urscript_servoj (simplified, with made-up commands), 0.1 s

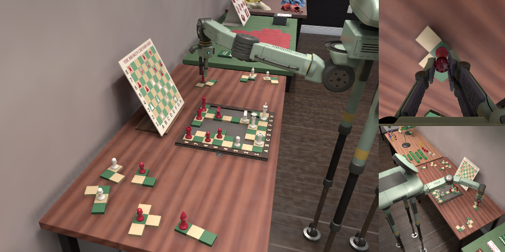R joints 3 100 98 57 77 88 -91, 791 -347 64, 0 0 -100, 52 -85 0, 20. Torso joints 617. Base. Camera 512 1240 731, 19 -83 -53, -97 -22 1
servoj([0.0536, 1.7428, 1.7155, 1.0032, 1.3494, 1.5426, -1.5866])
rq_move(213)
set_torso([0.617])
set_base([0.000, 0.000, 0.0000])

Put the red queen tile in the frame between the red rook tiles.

servoj([0.0543, 1.7521, 1.7105, 1.0002, 1.3446, 1.5523, -1.5851])
rq_move(255)
set_base([0.000, 0.000, -0.0001])
